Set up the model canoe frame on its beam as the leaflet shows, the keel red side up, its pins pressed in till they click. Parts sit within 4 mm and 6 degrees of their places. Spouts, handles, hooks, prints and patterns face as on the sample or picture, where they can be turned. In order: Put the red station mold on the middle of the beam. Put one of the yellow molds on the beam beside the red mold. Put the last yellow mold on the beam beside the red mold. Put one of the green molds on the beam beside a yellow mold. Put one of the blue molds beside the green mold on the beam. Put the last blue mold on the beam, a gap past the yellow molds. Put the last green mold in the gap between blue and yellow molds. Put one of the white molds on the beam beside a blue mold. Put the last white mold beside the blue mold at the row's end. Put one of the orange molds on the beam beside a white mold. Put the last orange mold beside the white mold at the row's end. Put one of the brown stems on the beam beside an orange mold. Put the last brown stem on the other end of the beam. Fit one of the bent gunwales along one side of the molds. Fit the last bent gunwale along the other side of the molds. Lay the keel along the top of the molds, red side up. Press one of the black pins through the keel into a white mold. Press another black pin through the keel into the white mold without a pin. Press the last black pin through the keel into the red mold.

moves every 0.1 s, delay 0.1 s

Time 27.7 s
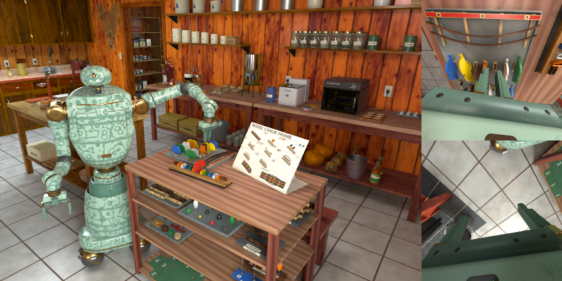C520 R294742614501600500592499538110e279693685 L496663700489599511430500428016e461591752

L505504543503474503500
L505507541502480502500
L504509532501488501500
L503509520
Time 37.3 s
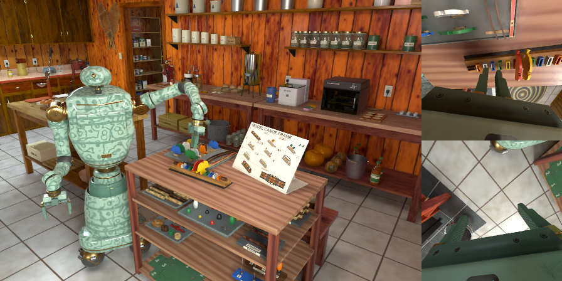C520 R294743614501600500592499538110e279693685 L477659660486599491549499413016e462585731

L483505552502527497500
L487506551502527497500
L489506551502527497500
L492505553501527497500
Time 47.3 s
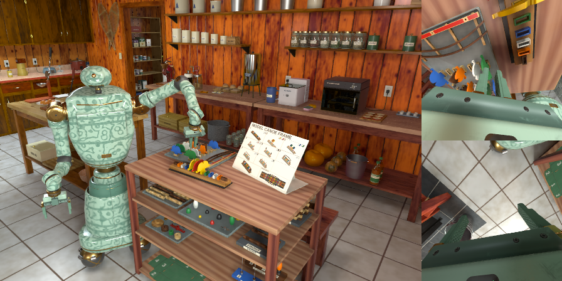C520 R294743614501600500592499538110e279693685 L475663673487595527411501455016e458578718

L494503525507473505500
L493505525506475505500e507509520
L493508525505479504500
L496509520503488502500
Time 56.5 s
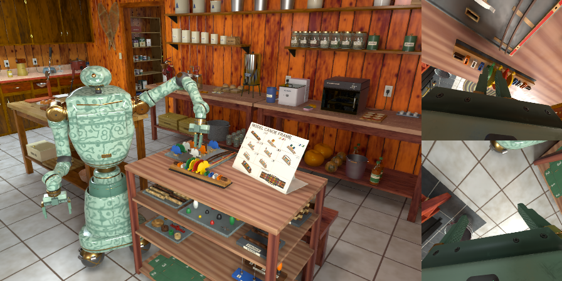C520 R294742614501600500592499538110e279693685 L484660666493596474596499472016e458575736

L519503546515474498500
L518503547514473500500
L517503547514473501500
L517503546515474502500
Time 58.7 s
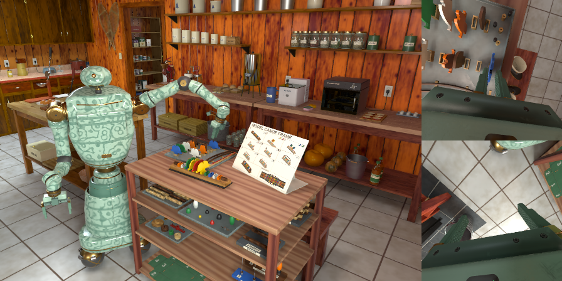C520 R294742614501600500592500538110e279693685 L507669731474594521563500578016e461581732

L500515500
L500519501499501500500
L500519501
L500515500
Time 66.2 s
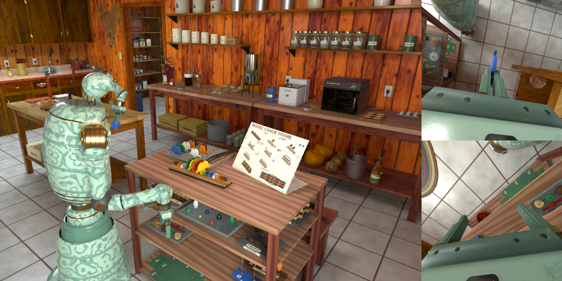C520 R447742578500600500464500593110e377693563 L336663785479594475424501565006e334570740

B523456472
B525453470
B526451468
B526451468
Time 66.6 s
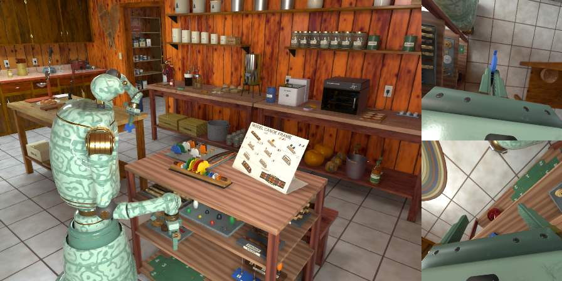C520 R461742553500600501472500596110e390693544 L368663769476594477430500572006e363570724

B525453470
B523456472
B521462475
B517468479
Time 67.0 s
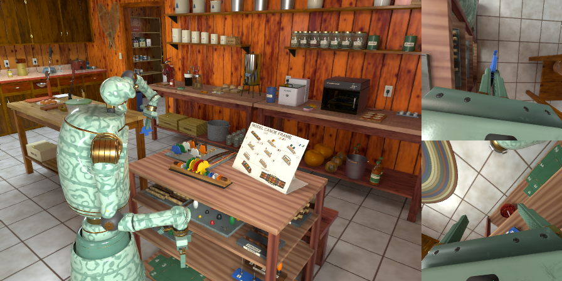C520 R471743529500600501480499598110e398693529 L396662752474594479436500577006e383570710

B513476484
B508485490
B504494496
hold
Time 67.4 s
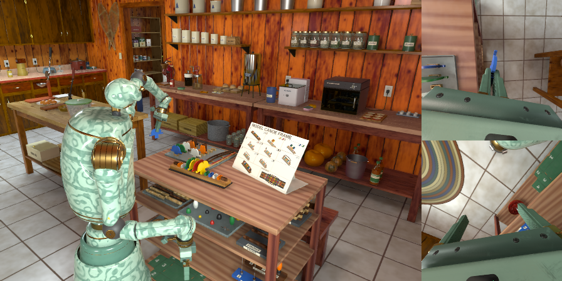C520 R476743514500600501485499599110e403693517 L413662740473594480441500580006e398570699

hold
hold
hold
hold
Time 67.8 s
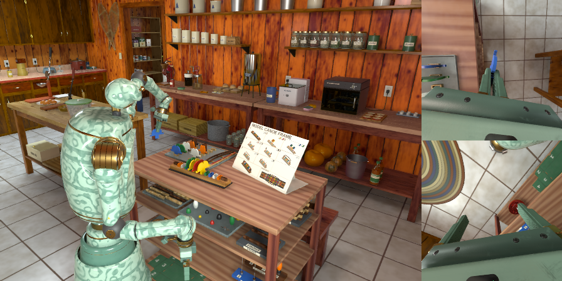C520 R476742514500600501485500599110e403693517 L412663741473594480440500580006e398570699

hold
L500490500
L501480498
L508479490500502500500
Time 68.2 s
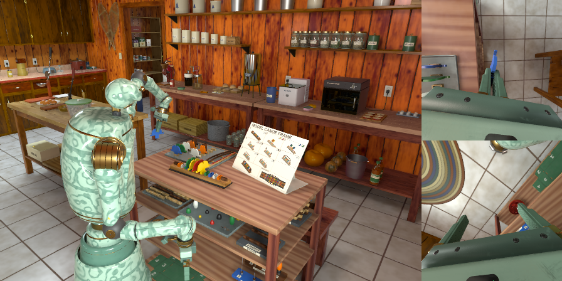C520 R476742515500600500485500599110e403693517 L412661741473594480440500580006e398569699

L516485481500505500500
L525491473500512500500e499488490
L530496467499521500500e492494496
L530499467499526500500e491499501
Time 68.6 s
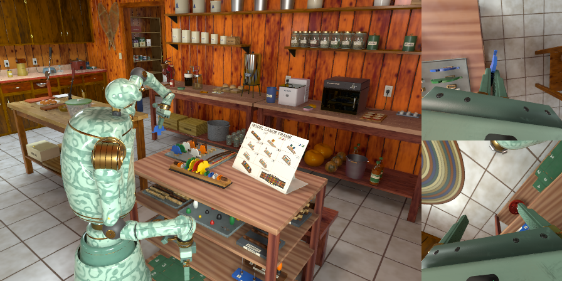C520 R476743514500600501485500599110e403693517 L421654731471594484452500588006e397563694

L529500469500529500500e492503504
L528500470500529499500e495505505
L528500470499529499500e501506505
L529500471499530500500e508505503
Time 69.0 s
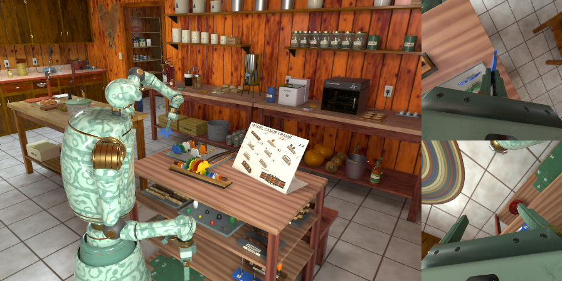C520 R476742514500600500485500599110e403693517 L434654718467594498494500600006e396564695

L529501471500529500500e513505502
L529501470500529500500e514505502
L529500470499529499500e515507502
L530500471499529499500e518505499
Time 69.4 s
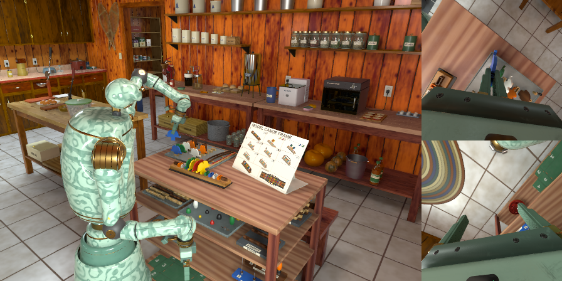C520 R476742514500600500485500599110e403693517 L447655705468594513538500592006e403567696

L530501470499529500500e521506498
L530500469500530500500e522507498
L530500470500529499500e522508497
L530501470499529499500e522510497
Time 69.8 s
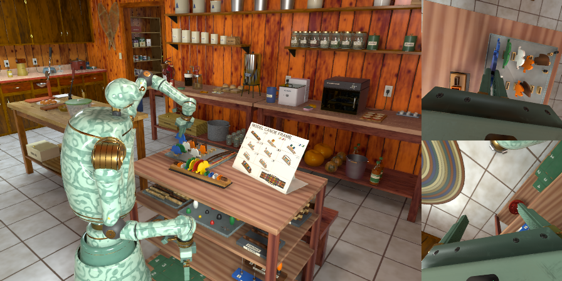C520 R476742514500600500485500599110e403693517 L460655691477594526575500567006e413569694

L530501470499529500500e523512497
L532500469500530500500e524511495
L532501468500529500500e526513494
L531503468500523500500e528518494
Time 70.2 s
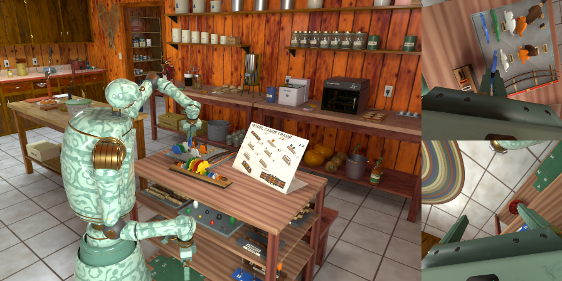C520 R476742514500600500485500599110e403693517 L474655678490594533596500528006e424574692

L530506469499516500500e528521494
L522509477499509500500e523517493
L513509487e515512495
L505506494
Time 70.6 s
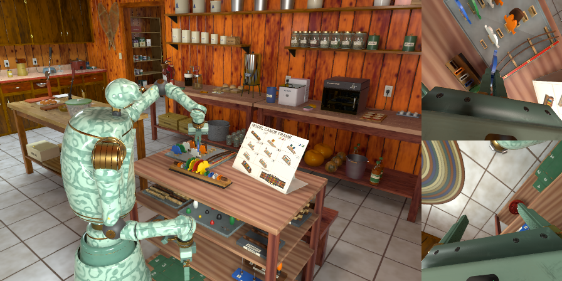C520 R476743514500600500485500599110e403693517 L485658667497594534600501507006e432580689

hold
hold
hold
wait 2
B502500500
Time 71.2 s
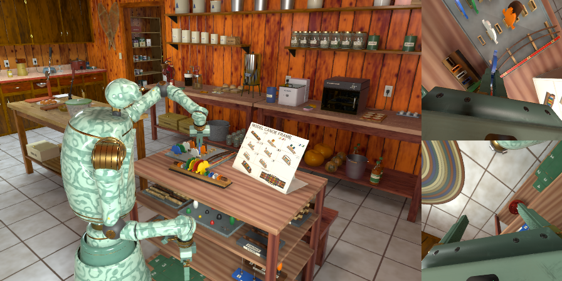C520 R476742514500600501485500599110e403693517 L486659665497594534600500507006e434582689

B503500500
hold
hold
hold
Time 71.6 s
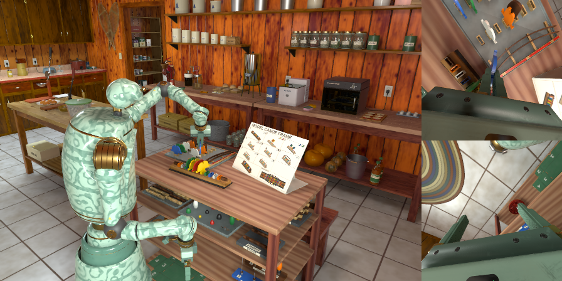C520 R477743515500600501485500599110e404693517 L487659665497594534600500507006e435582689

L499492500
L499486500
L495482499
L490483497
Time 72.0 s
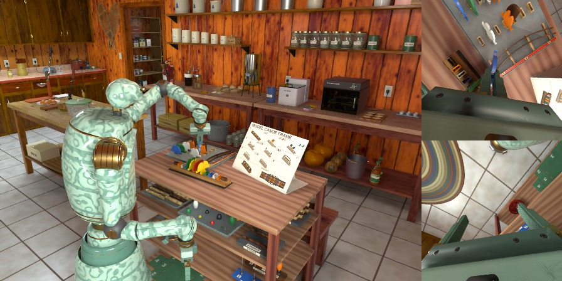C520 R477742515500600501485500599110e404693517 L486654665497594534600500507006e433579689

L482488495
L478495494
L482501495
L489505497
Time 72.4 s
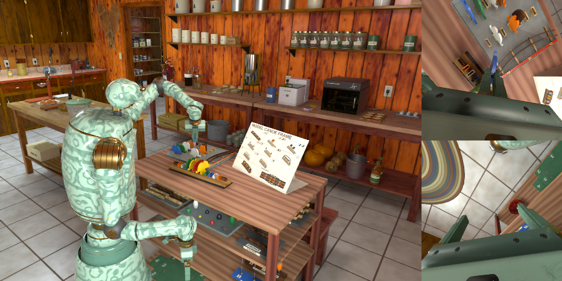C520 R477742515500600501485500599110e404693517 L478652663498594534600500507006e429577691

L495504499
hold
hold
hold
B502497501
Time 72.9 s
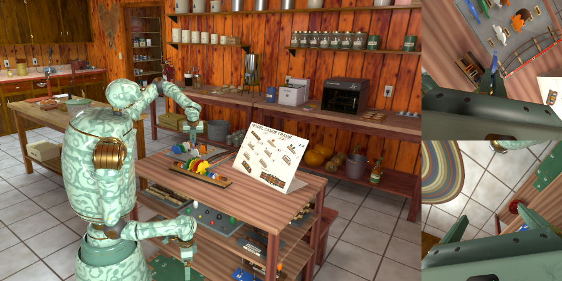C520 R477742515500600501485500599110e404693517 L477653663497594534600500507006e428577691

B503495502
L500500499 B503495501
hold
hold
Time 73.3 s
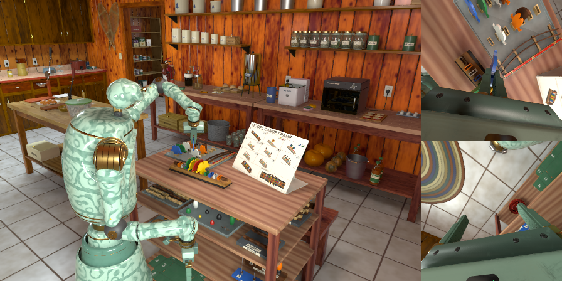C520 R478743513500600501485499599110e405693516 L478653661497594534600500508006e430577690

hold
L499492500
L499485499
L495482498
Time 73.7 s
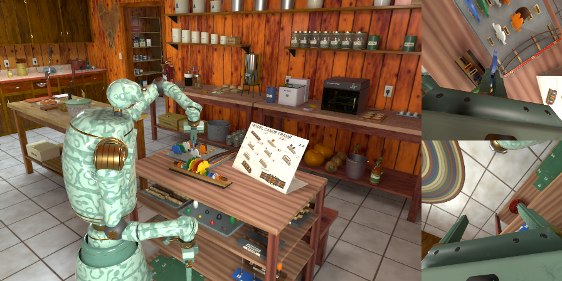C520 R478743513500600501485500599110e405693516 L478652662497594534600500508006e429577690

L490484498
L483489496
L478495494
L482501495
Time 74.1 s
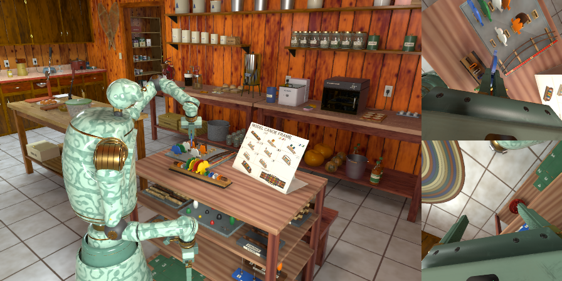C520 R478742513500600501485500599110e405693516 L474645661497594534600500508006e425573690

L489504497
L495504499
hold
hold
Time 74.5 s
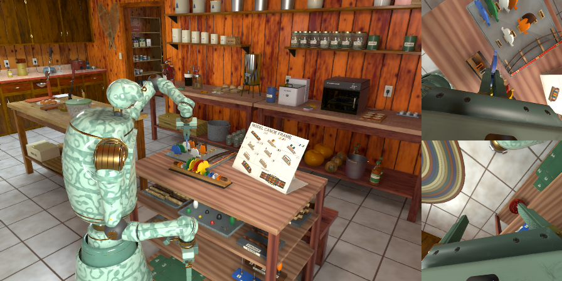C520 R478743513500600501485500599110e405693516 L468647659497594534600500508006e423573691

hold
B500500499
B499500497
B499500497
L499499499
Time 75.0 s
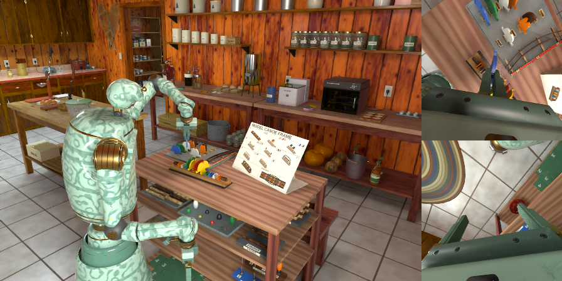C520 R478742513500600501485500599110e405693516 L469647659497594534600500507006e423573691

hold
hold
hold
L499492500
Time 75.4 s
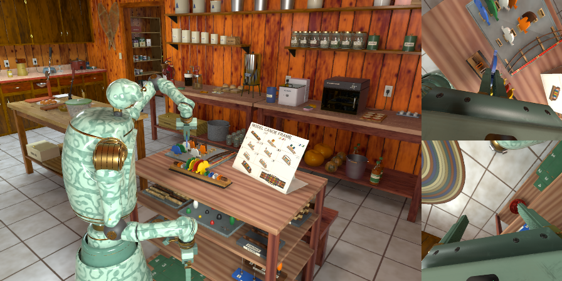C520 R478742513500600501485500599110e405693516 L468647658497594534600500507006e423573691

L500486500
L499485500
L499488500
L500493500
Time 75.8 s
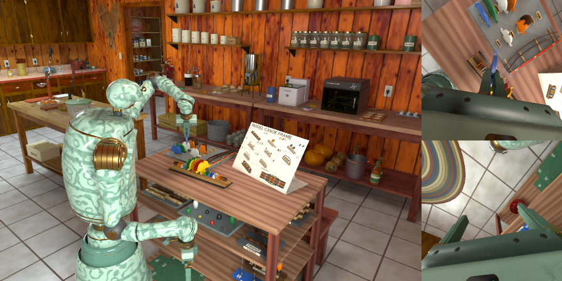C520 R478742513500600501485500599110e405693516 L468641658497594534600500507006e421571690

L500497500
hold
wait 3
B499500500
hold
